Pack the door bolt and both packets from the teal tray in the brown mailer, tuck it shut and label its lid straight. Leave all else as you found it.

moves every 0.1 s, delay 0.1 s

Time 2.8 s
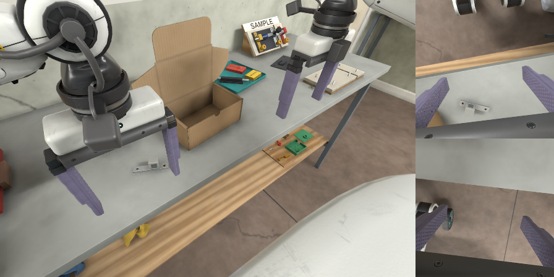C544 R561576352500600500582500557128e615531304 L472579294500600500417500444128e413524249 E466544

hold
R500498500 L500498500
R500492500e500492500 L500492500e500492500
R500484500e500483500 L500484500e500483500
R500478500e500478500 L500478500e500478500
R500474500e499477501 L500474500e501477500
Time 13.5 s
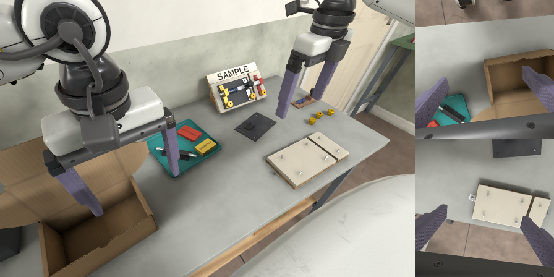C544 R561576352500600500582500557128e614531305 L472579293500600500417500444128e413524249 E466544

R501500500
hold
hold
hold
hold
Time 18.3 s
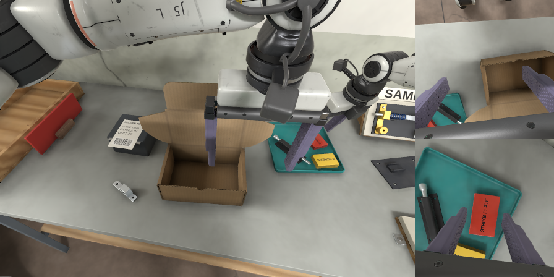C548 R593624362493597523596500528060e609534278 L522578299500600500400500507128e448523301 E504548

R499515504501500500497
R499512504
R499507502
hold
hold
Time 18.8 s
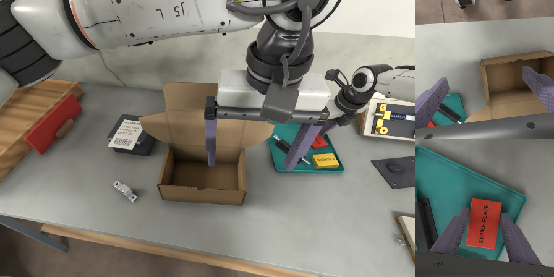C548 R592630364493597524596500528055e608537279 L522578299500600500400500507128e448523301 E504548

R500500500500500500497
hold
R500500500500500500497
hold
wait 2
R500492499 L494500502498497499460
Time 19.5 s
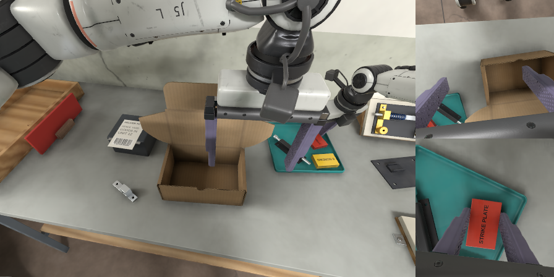C548 R592630364493597524596500528051e608537279 L522578299500600500400500507128e448523301 E504548

R500481499 L487499505497493497460
R500466499 L479499507495490495460
R498457496 L473499507493487494500
R486464484500501500500e513472486 L470500506492485494500
R473478472501503500500e515473483 L469501504493485494500
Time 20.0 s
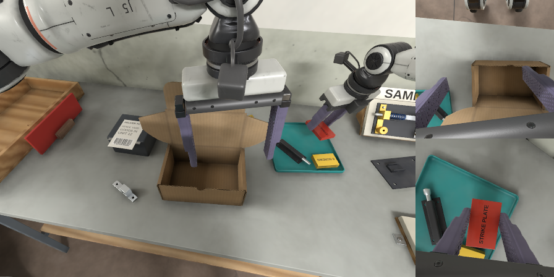C548 R590614361493597524596500527051e613527275 L510577302510599491401509486128e430527300 E504548

R466490465503504500500e515478482 L469502503493486494500
R463495463504505500500e513485484 L469502503492486494460
R462498462504505500500e512494486 L469501502492485495460
R462498463505505501500 L470501503493485495460
R463496463505505501500 L470501503493486494500
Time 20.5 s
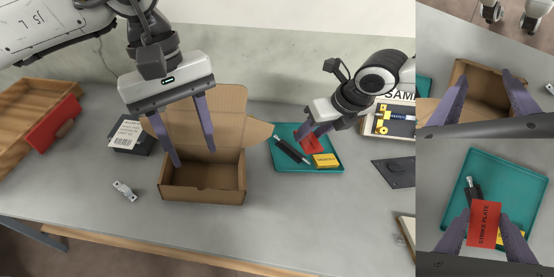C548 R570610341497594533598497518051e620520266 L493578303526595483411516457040e407534293 E504548

R462494463504505500500 L469501504492486494500
R460490466503505500500 L469499506492485494500
R458488470502505501500 L470498507493485494500
R455487476501505502500e476488519 L472497509493486494500
R452487482499505501500e468485524 L473496512492486494500
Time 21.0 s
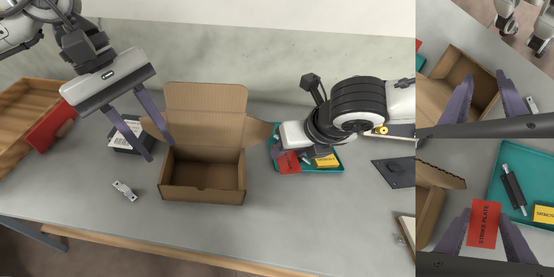C548 R551605325499592539599497510051e616516269 L478578306541589480427519434040e391538282 E504548

R449490488497504501500e460489527 L473494516492485494500
R447492492496504501500e455493527 L475493519493485494500
R447493495495504502500e454496524 L478492521493486494500
R447495498494504502500e453499521 L480491523493486494500
R447497500494504501500e451503519 L483490526493485494500
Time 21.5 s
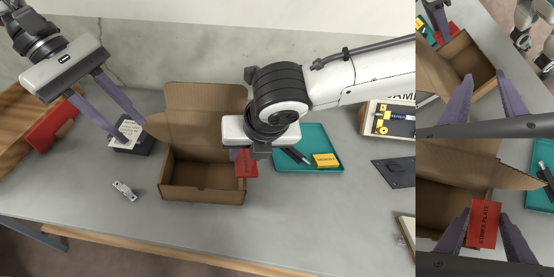C548 R519600319501595532600499500051e588511285 L463573317559579481453514413040e381540271 E504548

R446498501495503501500e451507516 L485490528493485494500
R447501502496504501500e451508512 L487491529493485494500
R450503503497504501500e452508508 L489491530493485493500
R461507503498502501500e464508504 L489491530493486494500
R475509502499501501500 L488492528493486494500
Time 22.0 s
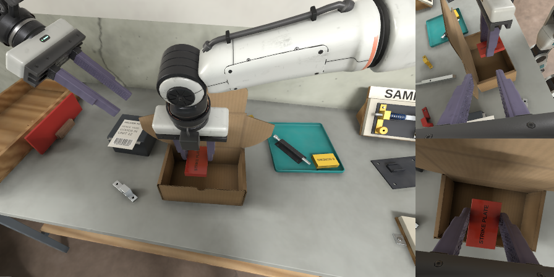C548 R493602320502597524600499494051e562515291 L456568333572569489480505402040e382540272 E504548

R489506501 L489494522495489495500
R497501501501500501500 L491497514497492497500
L495499506
hold
L499500500500500500500
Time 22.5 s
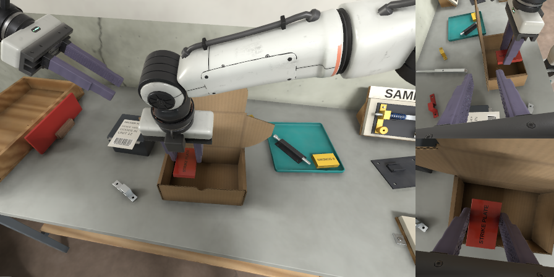C548 R489603320502597524600500493051e559516291 L452566340576564495493500400040e382540273 E504548

hold
hold
R500508501
R501519502
R501529503
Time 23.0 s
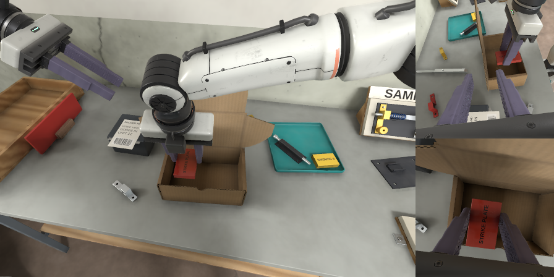C548 R490607321501597524600500493051e559519291 L452566340576564495493500400040e382540273 E504548

R500534504
R499534504
R500531504e493517502
R501524503e495512501
R500518501e498508500
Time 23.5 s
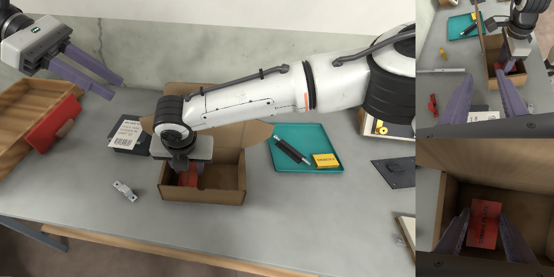C548 R490624323502597524600500493051e556528293 L452567340576564495493500400040e382540273 E504548

R500514501
R500512502500500500508
R500507501
R500502500
hold
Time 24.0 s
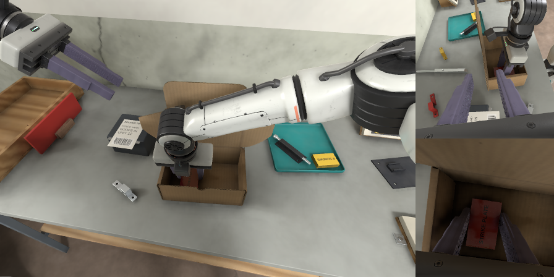C548 R490630323502597524600500493051e555532293 L452566340576564495493500400040e382540273 E504548

hold
hold
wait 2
R500491499
R500481498
R500468496
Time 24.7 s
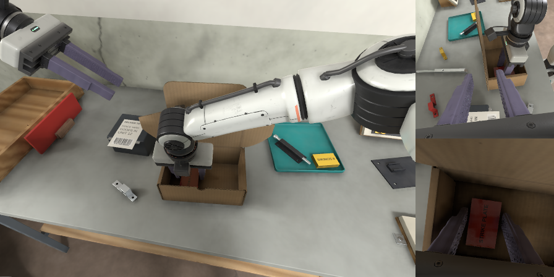C548 R489627323501597524600500493059e556529293 L452566340576564495493500400040e382540273 E504548

R500459495
R500453495e507470496
R503452495500501500500
R519462494499507500500
R537476493498514500491
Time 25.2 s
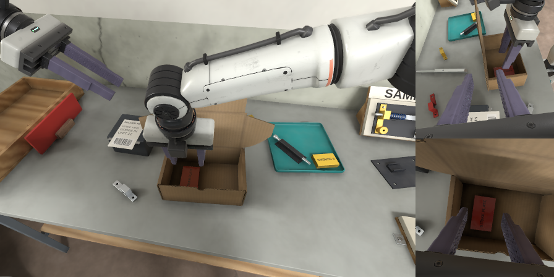C548 R491604320501597525600501491059e563516291 L452566340577564495493500400040e382540273 E504548

R547486494498517501500
R550492494499518501500e541488491
R552495494499518501500e540490489
R551496494498518501500e540493487
R552497495498518500500e539497486
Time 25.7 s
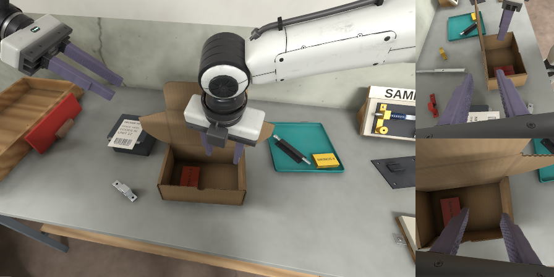C548 R517597317506598521592503460050e586510286 L452566340577564495493500400040e382540273 E504548

R552498495498518500500e539497483
R551497496498518501500
R551496497498517501500
R552496499498517500500
R551497503499518500500e531501477
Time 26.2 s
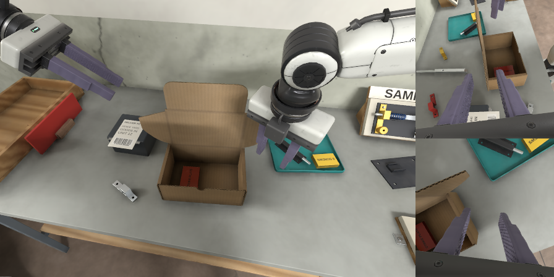C548 R543596315510598516575503434050e603510277 L452566340577564495493500400040e382540273 E504548

R549500510499518500500e524503481
R547503517499518501500e518507486 L500500500
R544509522498518501500e512510492
R542515525499517500500e507512498
R541519526499517500500e504513501
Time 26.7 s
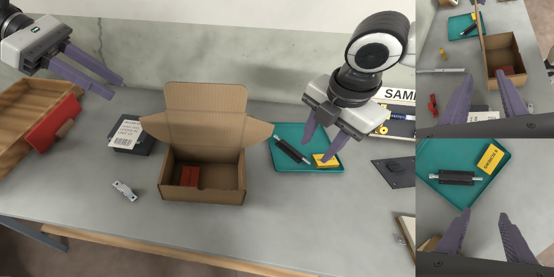C548 R572597324512599508545502411050e617514268 L452566340576564495493500400040e382540273 E504548

R540521525499518501500e501513504
R537524523499518501500
R534526521500516500500
R525524515500513500500 L500500500
R515518510500509500500
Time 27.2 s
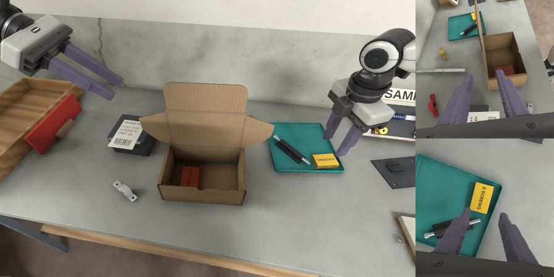C548 R592611336512599501514500401050e616523271 L452567340576564495493500400040e382540273 E504548

R506510505501504500500
hold
hold
hold
R501508500
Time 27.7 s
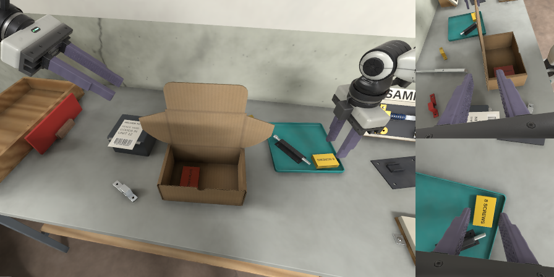C548 R595614338512599501509500400050e616525272 L452566340576564495493500400040e382540273 E504548

R502517501
R502521501
R501520501
R501516500e497506504
R501513500e497502503
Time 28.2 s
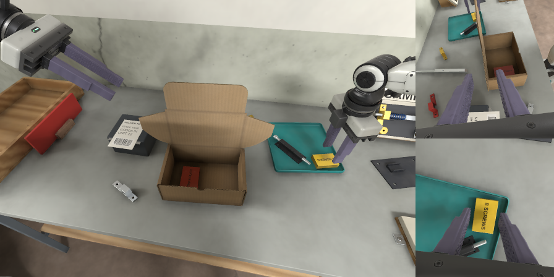C548 R596623338512599501509500400050e615529273 L452566340576564495493500400040e382540273 E504548

R501511501e498503502
R502511500
R502511500
R501509500
R500505500
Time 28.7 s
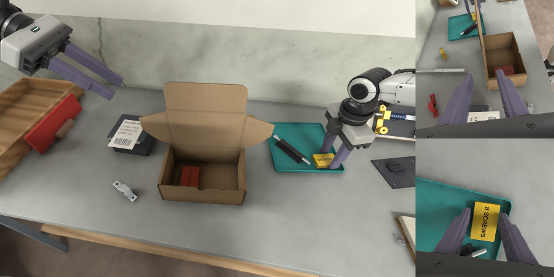C548 R596629338512599501509500400050e614531274 L452566340576564495493500400040e382540273 E504548

hold
R500500500
R500500500500500500497
hold
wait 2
R500500500500500500497
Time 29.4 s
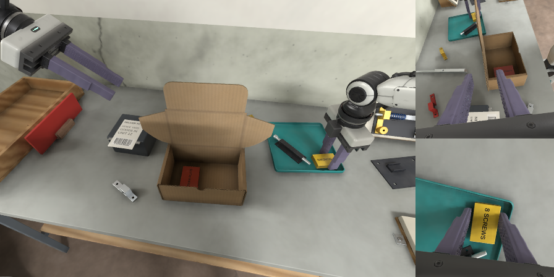C548 R596630338512599501509500400047e614532274 L452566340576564495493500400040e382540273 E504548

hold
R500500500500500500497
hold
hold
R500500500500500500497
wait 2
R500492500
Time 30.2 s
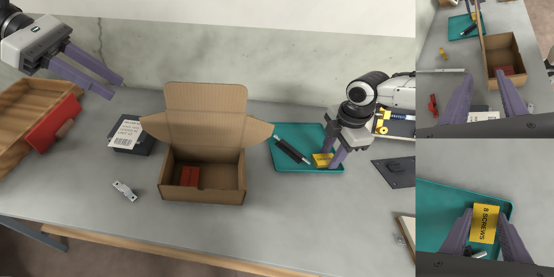C548 R596630338512599501509500400042e614532274 L452566340576564495493500400040e382540273 E504548

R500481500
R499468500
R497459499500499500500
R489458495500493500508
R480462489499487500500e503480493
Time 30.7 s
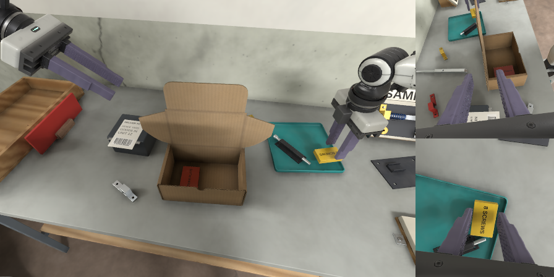C548 R594613337512599503513501401040e617524270 L452566340576564495493500400040e382540273 E504548

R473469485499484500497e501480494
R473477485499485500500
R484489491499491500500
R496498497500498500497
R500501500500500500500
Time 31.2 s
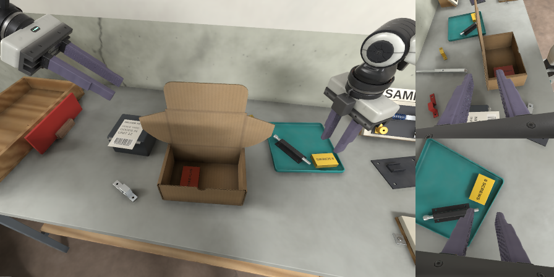C548 R584603332512599504533500406034e617518268 L452566340576564495493500400040e382540273 E504548

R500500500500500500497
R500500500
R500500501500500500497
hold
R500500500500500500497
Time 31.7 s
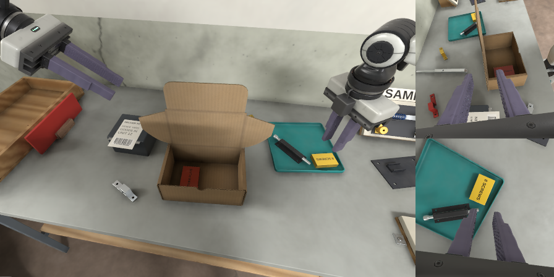C548 R584603332512599504533500406028e617518268 L452566340576564495493500400040e382540273 E504548

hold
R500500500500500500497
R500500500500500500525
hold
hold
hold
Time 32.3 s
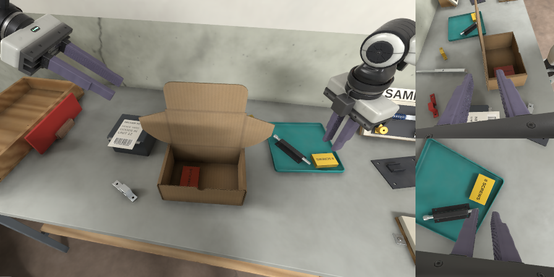C548 R584603332512599504533500406022e617518268 L452566340576564495493500400040e382540273 E504548

hold
hold
hold
hold
R504503503500502500500
R509506507500505500500
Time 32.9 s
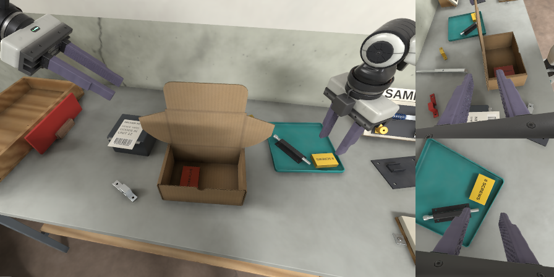C548 R585603332512599504533500405050e617518268 L452566340576564495493500400040e382540273 E504548

R516506512500509500500
R521506515500512500500
R518513512500513500500
R511521507500512500500
R506521503500508500500
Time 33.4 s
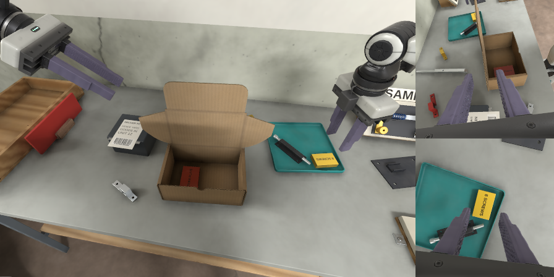C548 R593607338512599502516500401050e616521271 L452566340576564495493500400040e382540273 E504548

R503516501500504500500
R501508500
hold
hold
R501508500
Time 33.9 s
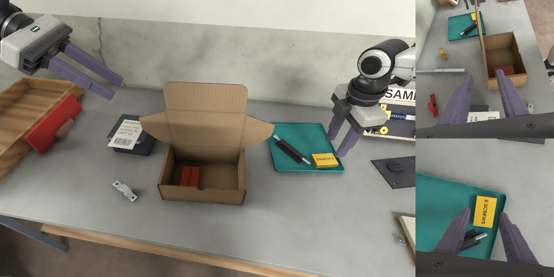C548 R594614338512599501508500400050e615525272 L452566340576564495493500400040e382540273 E504548

R502517500e498503502
R502521501e497505503
R502520501e498509503
R502517500
R502513500
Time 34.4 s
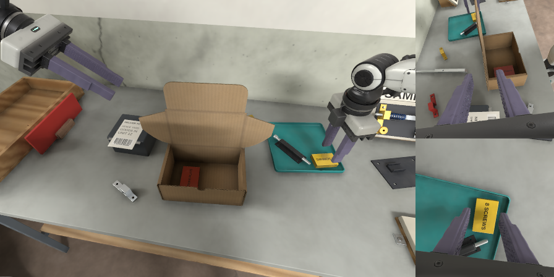C548 R595622338512599500508500400050e614528274 L452566340576564495493500400040e382540273 E504548

R502511501
R502511500
R501510500
R501509500
R500506500
